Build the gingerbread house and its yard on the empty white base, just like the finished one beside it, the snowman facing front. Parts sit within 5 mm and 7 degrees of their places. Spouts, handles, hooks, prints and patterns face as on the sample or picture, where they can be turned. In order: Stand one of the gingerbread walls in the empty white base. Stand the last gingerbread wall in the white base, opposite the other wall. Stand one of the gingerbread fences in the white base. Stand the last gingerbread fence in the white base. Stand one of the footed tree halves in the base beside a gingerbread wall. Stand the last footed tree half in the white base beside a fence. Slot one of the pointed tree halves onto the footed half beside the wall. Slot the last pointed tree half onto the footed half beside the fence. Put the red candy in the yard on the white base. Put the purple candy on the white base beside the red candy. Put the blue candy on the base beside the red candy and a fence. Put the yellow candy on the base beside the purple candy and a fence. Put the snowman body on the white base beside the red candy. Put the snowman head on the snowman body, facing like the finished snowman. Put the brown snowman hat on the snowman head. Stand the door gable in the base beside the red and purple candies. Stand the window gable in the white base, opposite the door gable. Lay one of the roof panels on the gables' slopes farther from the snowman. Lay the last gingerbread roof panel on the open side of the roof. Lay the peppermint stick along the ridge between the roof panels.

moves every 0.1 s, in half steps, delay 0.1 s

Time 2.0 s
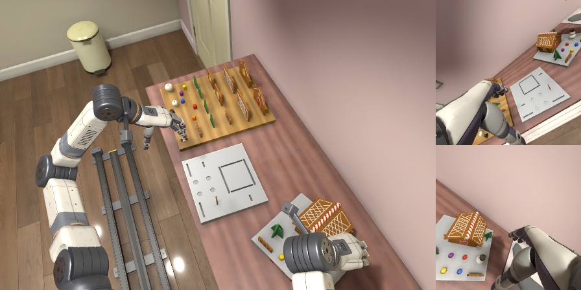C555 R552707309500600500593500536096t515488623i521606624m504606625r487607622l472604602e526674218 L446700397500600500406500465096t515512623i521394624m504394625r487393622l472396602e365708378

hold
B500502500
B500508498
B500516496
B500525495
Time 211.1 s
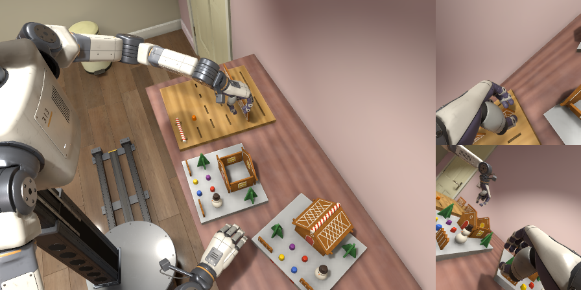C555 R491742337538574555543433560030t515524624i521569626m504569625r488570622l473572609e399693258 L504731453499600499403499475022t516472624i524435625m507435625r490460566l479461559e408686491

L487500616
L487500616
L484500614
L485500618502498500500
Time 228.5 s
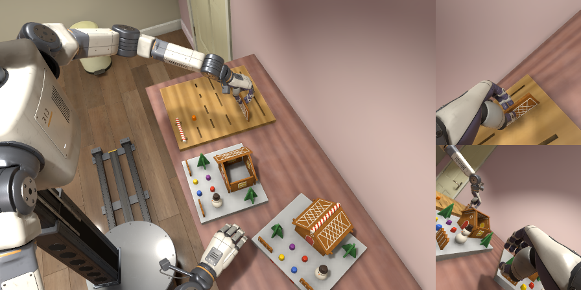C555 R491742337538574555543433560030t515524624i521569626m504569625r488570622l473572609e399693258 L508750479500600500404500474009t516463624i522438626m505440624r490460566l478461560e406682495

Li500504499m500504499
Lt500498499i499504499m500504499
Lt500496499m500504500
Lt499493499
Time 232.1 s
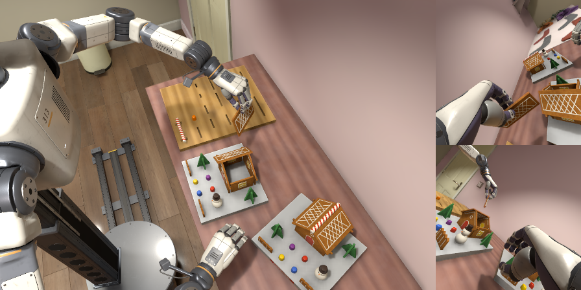C555 R491742337538574555543433560030t515524624i521569626m504569625r488570622l473572609e399693258 L504714435527595484422532554002t516460625i522442625m505444624r490460566l478461560e404671503

L492502438489538488500
L494500438490538490500
L492504436490538490500
L494504436490538490500
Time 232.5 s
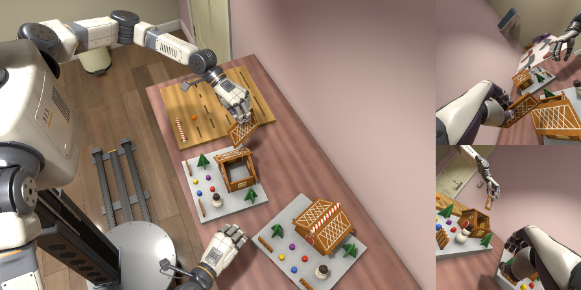C555 R491742337538574555543433560030t515524624i521569626m504569625r488570622l473572609e399693258 L503714422528591470441541570002t516460625i522442625m505444624r490460566l478461560e408672500

L494506438488538492500
L494510438488538492500
L494516438486538493500
L496530433487536495500
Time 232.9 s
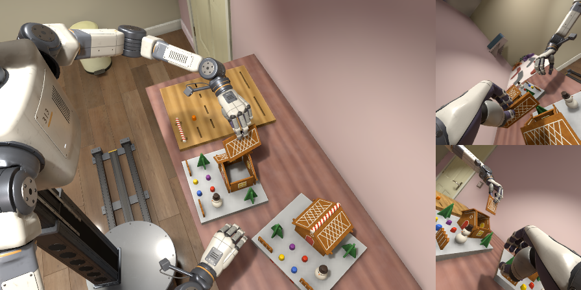C555 R491742337538574555543433560030t515524624i521569626m504569625r488570622l473572609e399693258 L502715409524587456463550578002t516460625i522442625m505444624r490460566l478461560e413681492

L495544431489532494500
L495560442493522495500
L497568460498512498500e512530452
L499558484e504518471
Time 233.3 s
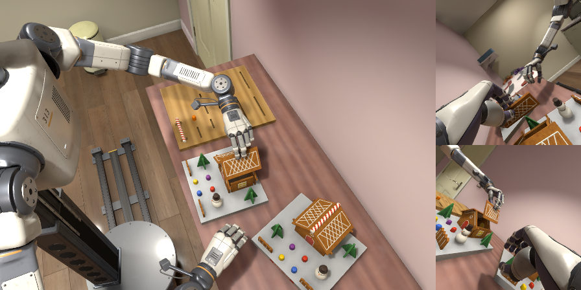C555 R491742337538574555543433560030t515524624i521569626m504569625r488570622l473572609e399693258 L501725396517583446480556580002t516460625i522442625m505444624r490460566l478461560e418690478

L499542496500500500500e500512482
L500520502
L500508500
L500502500
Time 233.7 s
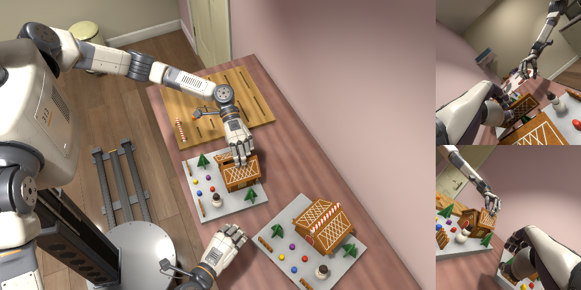C555 R491742337538574555543433560030t515524624i521569626m504569625r488570622l473572609e399693258 L501732395516582446481557580002t516460625i522442625m505444624r490460566l478461560e418693474

hold
hold
hold
L498502500504502501500
L498506502508504500500
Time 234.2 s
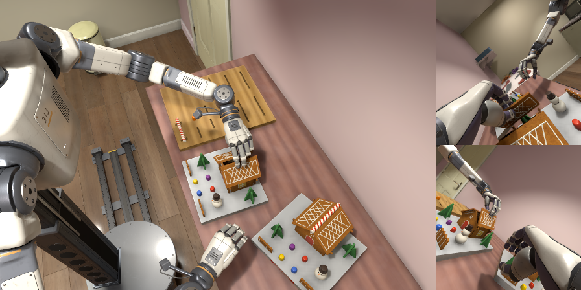C555 R491742337538574555543433560030t515524624i521569626m504569625r488570622l473572609e399693258 L501732395516583446480556580002t516460625i522442625m505444624r490460566l478461560e418693474

L498506502508504500500
L499508504
L498506502
L498506502
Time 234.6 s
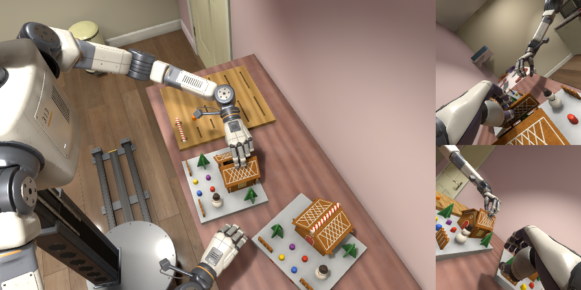C555 R491742337538574555543433560030t515524624i521569626m504569625r488570622l473572609e399693258 L500734396515585450482553583002t516460625i522442625m505444624r490460566l478461560e419692474

L500502498
L502502498
hold
hold
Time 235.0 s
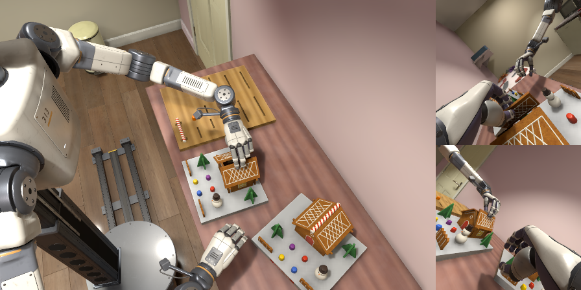C555 R491742337538574555543433560030t515524624i521569626m504569625r488570622l473572609e399693258 L500735396515585449482553583002t516460625i522442625m505444624r490460566l478461560e419693474

hold
L498498500504500501500t499499500i500502500m500503499
L497496503509500502500t500499500i500501500m500501500
L497494505511500504500t500502500i500498500m500498500
L497494505513500503500t500503500i500495500m500495500
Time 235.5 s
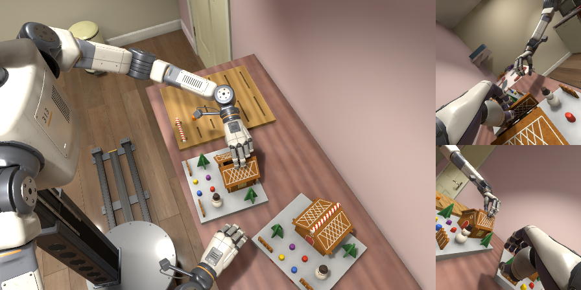C555 R491742337538574555543433560030t515524624i521569626m504569625r488570622l473572609e399693258 L500734396514587453482549585003t516461625i522442626m505444625r490460566l478461560e420692474

L497494503513500501500t499511499i500490500m500489500
L498496502513500501500i501493499m501491500
L498500502513500503500i501497499m501496500
L499498504513500503500t500502500i501500500m501500501
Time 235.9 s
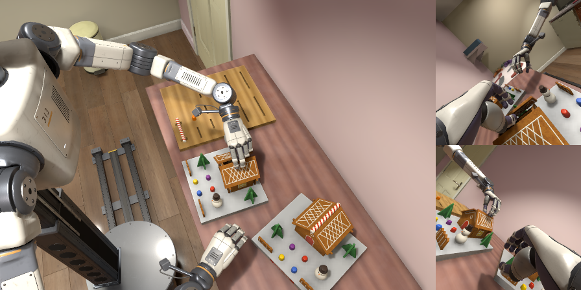C555 R491742337538574555543433560030t515524624i521569626m504569625r488570622l473572609e399693258 L499734397513591460481541589022t515471624i523434625m505434625r490460566l478461560e421688477

L497498505511500504500
L499498504511500502500
Lm501500500
hold
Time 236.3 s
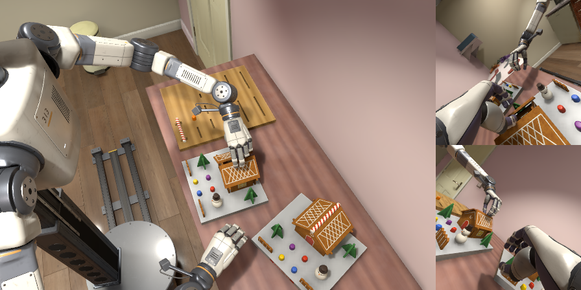C555 R491742337538574555543433560030t515524624i521569626m504569625r488570622l473572609e399693258 L499733398511594468480534592022t515471625i524434625m506435626r490460566l478461560e423685478

hold
L500496502506500501500
L498492502511500502500
L498482502513500503500t500501500e517470511
L495478505511500504500
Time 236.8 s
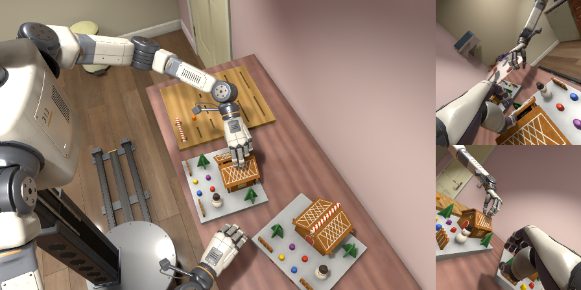C555 R491742337538574555543433560030t515524624i521569626m504569625r488570622l473572609e399693258 L499733398511595471480530593022t515471625i524434625m507435626r490460566l478461560e424683479

L482470520509496502500
L464476539504490501500
L452482552502478502500
L450490554505468503500
